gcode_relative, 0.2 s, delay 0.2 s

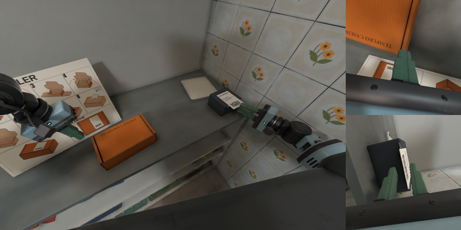R 514 -419 75, 83 55 -6, 6 3 100, 23. L 459 239 139, 10 -24 -97, -38 89 -26, 0. Base. Head -12 48. Camera 162 -16 507, 65 -14 -75, -21 -98 0

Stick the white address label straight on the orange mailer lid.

T1 G91 G1 X1.4 Y0.3 Z-0.2
T2 G91 G1 X0.0 Y0.0 Z0.0 A0.0 B0.0 C0.0 S3.0
